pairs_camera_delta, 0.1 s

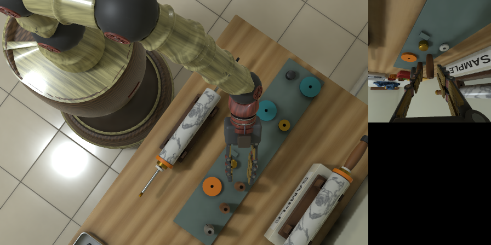R 155 143 1251, 3 82 57, 100 -3 -1, 42. Base. Camera 1352, -1 -9 -100

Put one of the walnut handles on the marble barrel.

position x=+0 y=+1 z=+1 rotation rx=+0.1 ry=+0.0 rz=+0.0 | base forward=+0 left=+0 turn_left=+0.0
